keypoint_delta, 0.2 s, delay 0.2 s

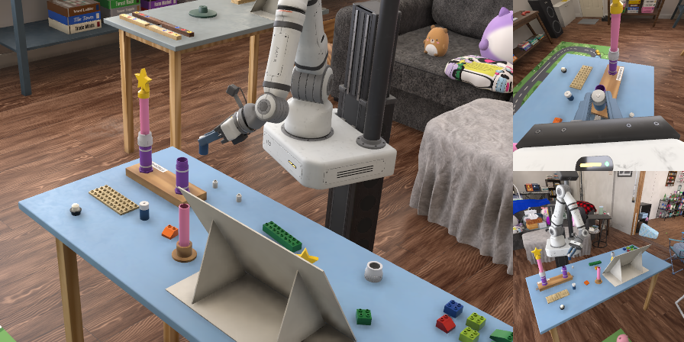R -99 826 1733, -77 57 30, 38 2 92, 25. Camera 1035, 2 47 88, 100 -5 0

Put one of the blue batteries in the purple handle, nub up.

R497505501502501505498500494
